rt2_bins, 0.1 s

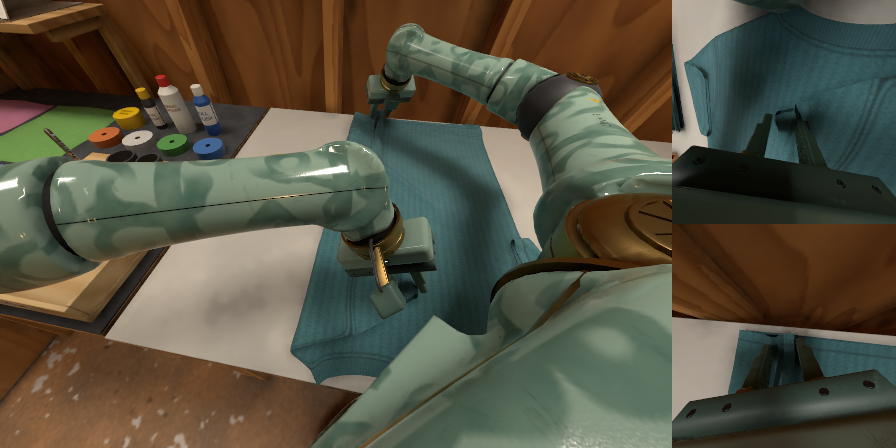R 643 -584 853, 43 -27 -86, -54 -84 -1, 33. L 254 -228 853, -37 -30 -88, 68 56 -48, 33. Base. Head -40 52. Camera 207 -49 1190, 47 -40 -78, -65 -76 0

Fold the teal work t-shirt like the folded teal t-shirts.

0 124 130 138 128 128 128 161 130 129 137 128 128 128 162 128 128 128 128 128
